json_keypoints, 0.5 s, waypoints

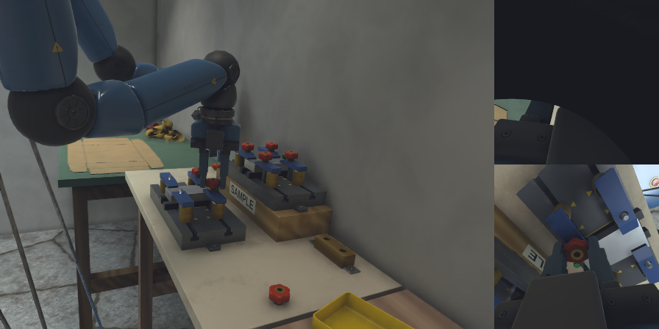R 411 -49 809, 0 0 -100, -91 42 0, 30. L 570 315 762, 0 0 -100, 13 -99 0, 48. Base. Camera 141 -702 1046, 45 85 -27, 89 -45 8
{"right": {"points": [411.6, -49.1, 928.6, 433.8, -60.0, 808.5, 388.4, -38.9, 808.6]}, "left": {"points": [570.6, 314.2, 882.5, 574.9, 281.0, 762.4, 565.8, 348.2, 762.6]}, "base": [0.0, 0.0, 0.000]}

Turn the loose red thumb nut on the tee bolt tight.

{"right": {"points": [410.9, -48.8, 929.2, 431.7, -74.1, 809.3, 389.6, -24.5, 809.2]}, "left": {"points": [569.8, 313.8, 883.1, 574.2, 280.7, 762.9, 565.3, 347.9, 763.2]}, "base": [-0.1, -0.1, 0.000]}
